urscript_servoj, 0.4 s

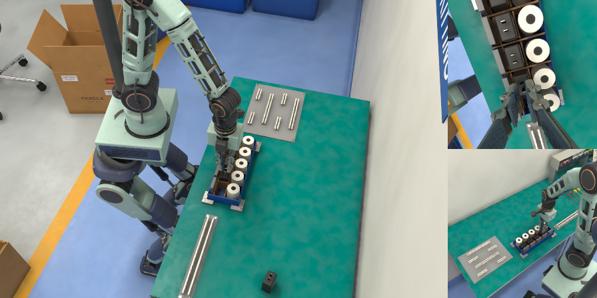R joints -6 6 -30 140 5 35 -108, 301 -117 901, 0 0 -100, 99 -16 0, 13. Torso joints 317. Base. Camera 387 -913 2000, -7 61 -79, 99 11 0
servoj([-0.1090, 0.0990, -0.5308, 2.4426, 0.0806, 0.6114, -1.8913])
rq_move(231)
set_torso([0.317])
set_base([0.000, 0.000, 0.0000])

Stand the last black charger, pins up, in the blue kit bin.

servoj([-0.0463, 0.1942, -0.6318, 2.2566, 0.1683, 0.7264, -2.0621])
rq_move(232)
